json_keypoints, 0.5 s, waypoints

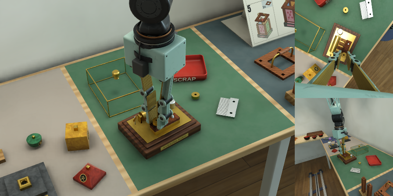R 600 -418 86, 0 0 -100, -42 91 0, 22. Camera 942 328 862, -30 -69 -66, -91 42 -4
{"arm": {"points": [600.1, -418.5, 206.0, 609.0, -437.3, 86.0, 591.3, -399.2, 86.1]}}

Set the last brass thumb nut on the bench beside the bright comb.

{"arm": {"points": [600.3, -418.5, 205.6, 609.9, -421.5, 85.6, 590.6, -415.1, 85.6]}}
